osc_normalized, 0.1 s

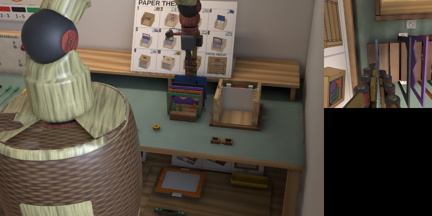R 618 -359 914, 0 0 -100, -97 26 0, 2. Base. Camera -913 -274 1708, 85 2 -52, -1 -100 -5

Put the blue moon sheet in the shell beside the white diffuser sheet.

[0.002, -0.001, 0.092, 0.000, 0.000, 0.000, 1.00, 0.000, 0.000, 0.000]
